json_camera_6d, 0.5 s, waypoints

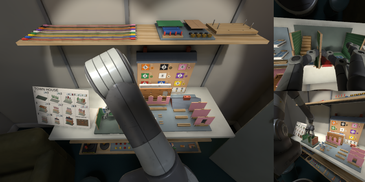R -126 164 910, -10 71 70, -99 -7 -8, 0, tips 0 -12 175, 30 94 177, 0 11 177, -30 95 176. Base. Camera 890, 0 -72 -70
{"arm": {"position": [-0.126, 0.164, 0.910], "rotation": [0.010, 0.701, -0.713, -0.995, -0.065, -0.078], "gripper": 0.000, "thumb": [0.000, -0.012, 0.175], "index": [0.030, 0.094, 0.177], "middle": [0.000, 0.011, 0.177], "ring": [-0.030, 0.095, 0.176]}, "base": [0.000, 0.000, 0.000]}

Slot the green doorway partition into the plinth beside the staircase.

{"arm": {"position": [-0.125, 0.171, 0.920], "rotation": [0.010, 0.701, -0.713, -0.993, -0.077, -0.090], "gripper": 0.000, "thumb": [0.000, 0.009, 0.164], "index": [0.030, 0.094, 0.177], "middle": [0.000, -0.022, 0.158], "ring": [-0.030, 0.095, 0.176]}, "base": [0.000, 0.000, 0.000]}
